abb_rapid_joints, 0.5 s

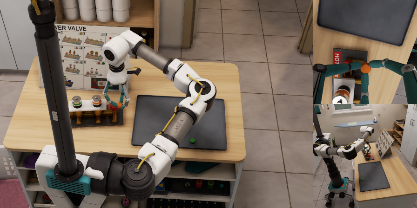R joints 101 26 -84 92 -83 99 74, 508 -10 131, 0 0 -100, -99 13 0, 17, tips 0 -13 199, 14 8 199, -13 8 199. Torso joints 301. Base. Camera -690 -415 1495, 66 14 -74, 21 -98 1
MoveAbsJ [101.5,25.9,-84.2,92.1,-83.3,99.0,74.5], vmax, fine, tool0;
g_MoveTo 16.6;
Set_thumb [0.0,-12.8,198.7];
Set_index [13.8,7.9,199.3];
Set_middle [-13.2,7.8,198.9];
Set_torso [300.9];
Set_base [0.0,0.0,0.0];

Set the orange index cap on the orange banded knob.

MoveAbsJ [103.2,10.5,-84.1,77.1,-83.3,99.2,75.0], vmax, fine, tool0;
g_MoveTo 1.8;
Set_thumb [0.0,-3.4,195.6];
Set_index [-1.1,0.8,194.3];
Set_middle [1.7,1.6,193.9];
Set_base [0.0,0.1,0.0];
